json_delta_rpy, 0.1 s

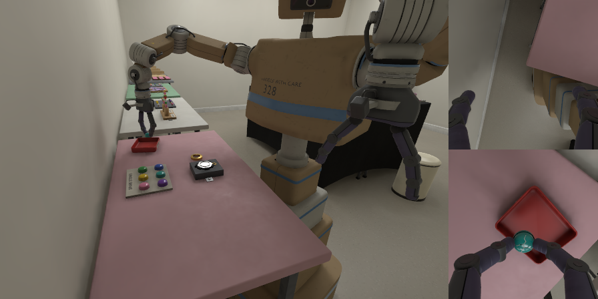R 426 -431 74, 0 1 -100, 17 -99 -1, 22, tips 0 -19 146, 0 20 146. L 338 350 206, 0 0 -100, 0 -100 0, 126, tips 0 75 146, 0 -74 147. Base. Camera 740 463 397, -58 -71 -41, -78 63 1

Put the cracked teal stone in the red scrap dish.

{"right": {"position": {"x": 1.4, "y": -4.5, "z": -4.0}, "rotation": {"roll": 0.0, "pitch": 0.0, "yaw": -2.2}, "grip": 0.06}}
